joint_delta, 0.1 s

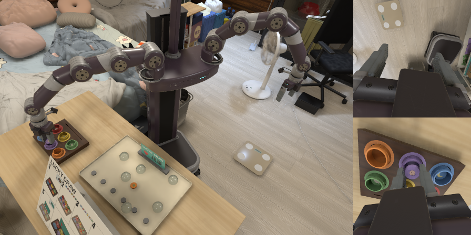R joints 94 86 -4 46 4 49 -55, 32 -752 69, 5 -5 -100, -67 -74 0, 30. L joints 43 41 19 79 0 40 -43, 397 502 193, 0 0 -100, 0 -100 0, 94. Torso joints 811. Base. Camera 933 -576 1023, -58 37 -73, 48 87 7

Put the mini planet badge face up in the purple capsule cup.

R500510502495501492499490 B500500500
